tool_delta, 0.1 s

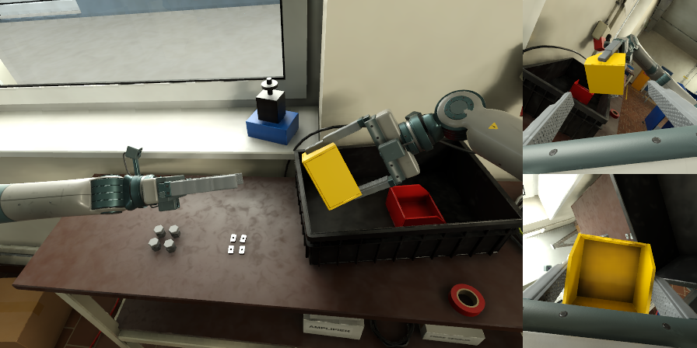R 93 453 469, -85 53 8, 42 75 -50, 110. L -96 434 450, 100 -1 7, 5 -67 -74, 128. Camera 684, -6 68 73, 100 9 0

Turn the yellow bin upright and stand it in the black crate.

R515510488480510485492 L499500495500499500500
